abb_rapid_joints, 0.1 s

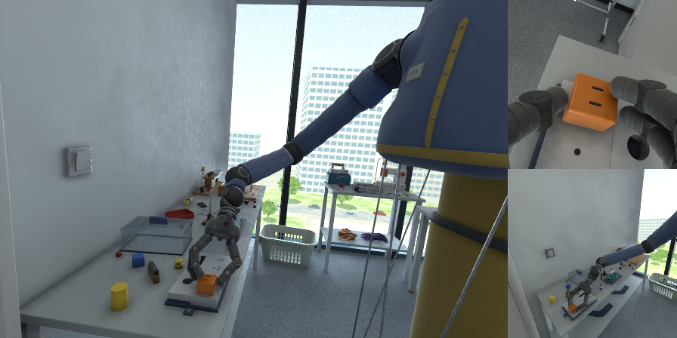R joints 31 42 -60 99 -37 -8 113, 701 -29 73, 25 73 -63, 96 -12 24, 43, tips 0 -34 176, 15 25 176, -15 38 178. Torso joints 937. Base. Camera 700 581 464, -16 -98 -15, -99 15 7
MoveAbsJ [31.2,42.1,-59.8,98.8,-37.0,-7.7,112.6], vmax, fine, tool0;
g_MoveTo 42.8;
Set_thumb [0.0,-34.1,175.9];
Set_index [15.2,24.8,175.5];
Set_middle [-15.2,37.5,178.1];
Set_torso [937.4];
Set_base [0.0,0.0,0.0];

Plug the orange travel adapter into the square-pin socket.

MoveAbsJ [31.7,43.0,-59.3,101.0,-38.0,-9.0,114.0], vmax, fine, tool0;
g_MoveTo 53.9;
Set_thumb [0.0,-39.5,176.4];
Set_index [15.2,36.0,178.0];
Set_middle [-15.2,37.4,178.1];
Set_base [0.0,0.1,0.0];
